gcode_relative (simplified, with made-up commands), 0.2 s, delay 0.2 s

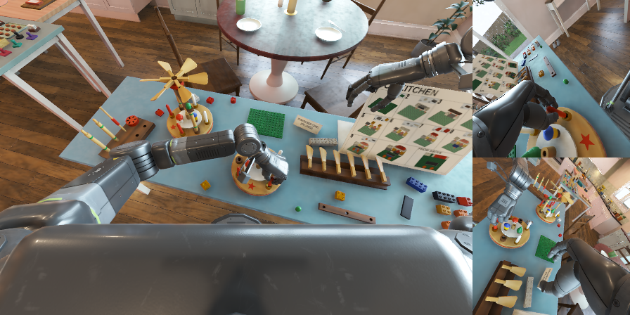R 432 -380 331, 0 0 -100, 42 91 0, 51, tips 15 14 124, 24 79 125, 6 80 125, -10 40 66, -21 39 60. L 274 -131 121, 0 -2 -100, 28 96 -2, 5, tips 15 -37 124, 24 -56 125, 6 -58 125, -10 -43 56, -22 -42 51. Base. Head 0 62. Camera 57 -3 704, 47 0 -89, 0 -100 0

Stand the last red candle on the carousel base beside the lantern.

T1 G91 G1 X0.0 Y0.0 Z0.0 A0.0 B0.0 C0.0 S51.1
T2 G91 G1 X-0.5 Y-0.2 Z-3.9 A0.0 B0.0 C0.0 S0.0
